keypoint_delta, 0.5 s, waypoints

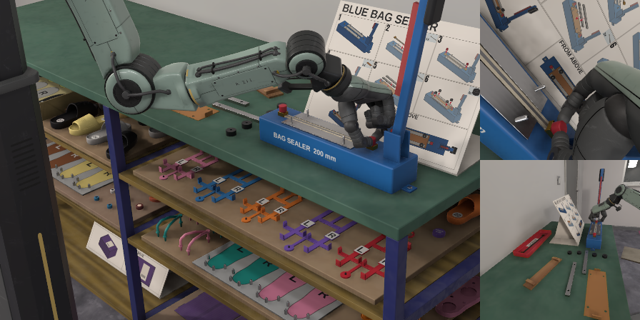R 236 726 1443, 28 93 -22, 72 -5 69, 3, tips 20 40 128, 25 69 130, 8 54 76, -14 52 68. Base. Camera 795, -2 46 89, 100 5 0

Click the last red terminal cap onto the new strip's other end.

R500500500497499497504499503t500496500i500503500m500500500r500500500 B500500500
